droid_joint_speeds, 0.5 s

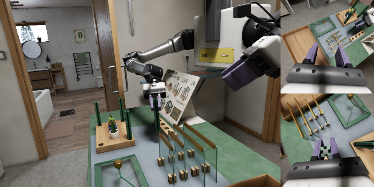R joints 73 30 -93 116 -133 48 40, 468 29 197, 34 60 -72, 85 -53 -4, 20. L joints -14 121 -6 116 -9 23 -78, 475 373 362, 50 -59 -64, -77 -64 -1, 53. Torso joints 421. Camera 827 622 450, -43 -87 -26, -88 46 -9

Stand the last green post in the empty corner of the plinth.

[0.00, -0.16, 0.13, -0.43, -0.08, 0.24, 0.44, 1.00, 0.00, 0.00, 0.00, 0.00, 0.00, 0.00, 0.00, 0.44, 0.000]
